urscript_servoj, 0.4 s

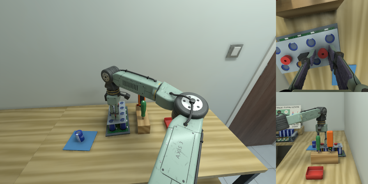R joints 52 105 -85 94 105 -94 -27, 752 -36 103, 0 0 -100, -94 34 0, 35. Torso joints 601. Base. Camera 243 -24 553, 82 -23 -52, -27 -96 0
servoj([0.9134, 1.8244, -1.4752, 1.6407, 1.8277, -1.6480, -0.4725])
rq_move(181)
set_torso([0.601])
set_base([0.000, 0.000, 0.0000])

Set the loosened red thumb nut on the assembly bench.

servoj([0.9216, 1.8852, -1.5317, 1.6440, 1.8863, -1.5839, 0.3667])
set_base([0.000, 0.000, 0.0002])
